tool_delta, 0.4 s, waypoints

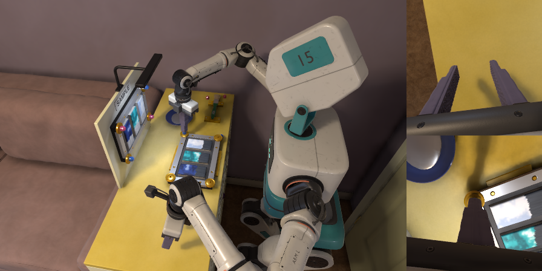R -88 823 899, -2 100 0, 77 2 -64, 0. L -109 800 389, -24 97 4, 17 0 99, 56. Base. Camera 884, 0 69 72, 100 0 0

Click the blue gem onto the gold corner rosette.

R500500500498501500501 L503501501500499500500 B500500500
